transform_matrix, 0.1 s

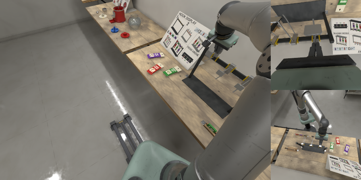R 657 61 310, 42 -24 -87, 49 87 0, 3. Base. Camera -5 185 693, 49 28 -83, 49 -87 0
matrix: -0.762 0.491 0.422 0.657 0.430 0.871 -0.238 0.061 -0.484 0.000 -0.875 0.310; gripper: 0.003
base: 0.000 0.000 0.000

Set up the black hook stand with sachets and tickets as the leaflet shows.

matrix: -0.762 0.490 0.423 0.658 0.429 0.872 -0.237 0.060 -0.485 0.001 -0.874 0.296; gripper: 0.000
